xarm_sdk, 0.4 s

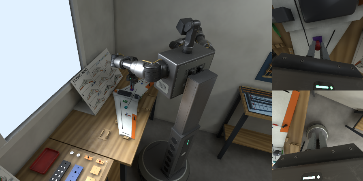R 402 -285 171, 0 0 -100, -37 -93 0, 12. L 516 103 72, 0 0 -100, 96 27 0, 16. Base. Camera -619 877 1116, 63 -46 -62, -56 -83 4
right.set_servo_cartesian([401.9, -285.2, 170.7, -180.0, -0.1, -21.5])
right.set_gripper_position(90)
left.set_servo_cartesian([516.4, 102.6, 71.7, -179.9, 0.2, 105.4])
left.set_gripper_position(126)
base.move(0.0, 0.0, 0.0)

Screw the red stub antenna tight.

right.set_servo_cartesian([402.3, -284.8, 170.7, -180.0, -0.1, -21.5])
left.set_servo_cartesian([516.7, 102.5, 70.7, -180.3, -0.2, 54.6])
left.set_gripper_position(1)
